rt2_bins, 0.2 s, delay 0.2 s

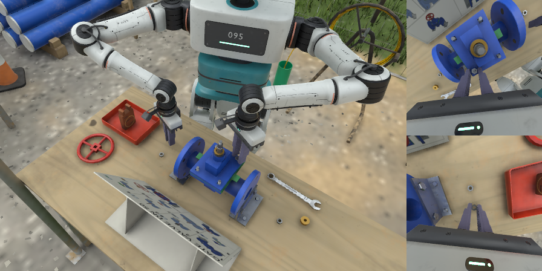R 321 -188 42, 0 0 -100, -68 -73 0, 16. L 423 88 174, 0 0 -100, -71 -70 0, 23. Base. Camera 991 87 962, -61 -13 -78, -24 97 3

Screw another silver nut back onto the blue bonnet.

0 135 123 141 127 127 210 255 128 128 128 128 128 219 209 128 128 128
